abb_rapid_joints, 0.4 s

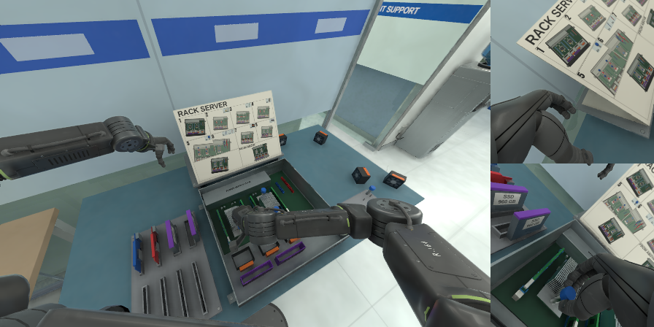R joints 59 25 -97 121 21 -74 70, 374 44 74, 0 0 -100, 83 56 0, 17, tips 12 23 105, 20 52 105, 6 52 106, -9 37 47, -18 35 43. L joints 110 69 -120 108 64 -49 50, 546 331 216, 0 0 -100, -100 -1 0, 58, tips 13 -4 105, 20 -75 105, 6 -74 105, -8 -34 56, -18 -33 50. Torso joints 773. Base. Camera 134 8 639, 69 5 -72, 8 -100 0
T_ROB_R: MoveAbsJ [59.4,24.7,-96.9,121.3,21.3,-74.0,70.3], vmax, fine, tool0;
T_ROB_R: g_MoveTo 16.9;
T_ROB_R: Set_thumb [12.0,22.9,105.0];
T_ROB_R: Set_index [19.9,52.4,105.3];
T_ROB_R: Set_middle [5.6,52.5,105.8];
T_ROB_R: Set_ring [-8.9,36.6,47.0];
T_ROB_R: Set_little [-18.4,34.7,43.0];
T_ROB_L: MoveAbsJ [109.6,69.3,-120.0,107.9,64.4,-49.1,50.5], vmax, fine, tool0;
T_ROB_L: g_MoveTo 57.6;
T_ROB_L: Set_thumb [12.6,-4.1,104.6];
T_ROB_L: Set_index [20.1,-74.7,105.4];
T_ROB_L: Set_middle [5.6,-74.0,104.7];
T_ROB_L: Set_ring [-8.0,-33.6,55.6];
T_ROB_L: Set_little [-18.2,-33.0,49.8];
Set_torso [773.5];
Set_base [0.0,0.0,0.0];

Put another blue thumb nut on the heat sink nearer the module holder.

T_ROB_R: MoveAbsJ [77.4,27.2,-110.3,113.3,56.0,-35.8,19.7], vmax, fine, tool0;
T_ROB_R: g_MoveTo 35.6;
T_ROB_R: Set_thumb [11.5,12.7,104.0];
T_ROB_R: Set_index [19.9,63.8,105.3];
T_ROB_R: Set_middle [5.4,65.0,104.7];
T_ROB_R: Set_ring [-8.9,34.6,50.0];
T_ROB_R: Set_little [-18.4,34.7,44.0];
T_ROB_L: MoveAbsJ [109.7,69.3,-120.0,107.9,64.5,-49.2,50.4], vmax, fine, tool0;
T_ROB_L: g_MoveTo 57.9;
T_ROB_L: Set_thumb [12.7,-4.5,104.6];
T_ROB_L: Set_index [20.1,-74.8,105.4];
T_ROB_L: Set_middle [5.5,-74.2,104.7];
T_ROB_L: Set_ring [-8.0,-33.6,55.7];
T_ROB_L: Set_little [-18.1,-33.0,49.9];
